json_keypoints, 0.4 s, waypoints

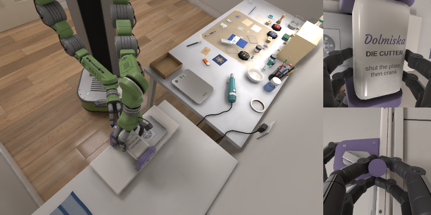R 681 216 36, 97 22 4, 5 -5 -100, 0, tips 22 -5 145, 18 9 146, -18 2 142, -18 -8 145. L 783 278 109, 38 -8 -92, 70 -63 34, 73, tips 18 45 146, 18 -43 146, -18 -47 146, -18 40 145. Camera 1012 311 771, -50 14 -86, 4 99 14
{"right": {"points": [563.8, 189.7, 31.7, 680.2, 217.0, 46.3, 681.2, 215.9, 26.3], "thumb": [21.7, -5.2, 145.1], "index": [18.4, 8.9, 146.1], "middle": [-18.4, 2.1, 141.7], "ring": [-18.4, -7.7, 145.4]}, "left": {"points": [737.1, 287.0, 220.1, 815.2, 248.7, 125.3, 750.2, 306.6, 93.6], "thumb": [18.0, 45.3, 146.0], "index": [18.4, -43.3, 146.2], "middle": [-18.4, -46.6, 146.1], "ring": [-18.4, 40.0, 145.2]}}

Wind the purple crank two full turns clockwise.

{"right": {"points": [542.1, 210.3, 71.3, 656.6, 234.5, 99.4, 660.3, 231.4, 80.0], "thumb": [18.5, 19.0, 128.3], "index": [18.4, -30.3, 118.0], "middle": [-18.4, -27.9, 122.2], "ring": [-18.4, 30.0, 118.3]}, "left": {"points": [738.4, 287.7, 212.0, 812.3, 253.8, 115.3, 755.8, 300.9, 87.6], "thumb": [18.0, 17.3, 141.0], "index": [18.4, 1.7, 133.2], "middle": [-18.4, -0.6, 134.1], "ring": [-18.4, -2.0, 133.2]}}
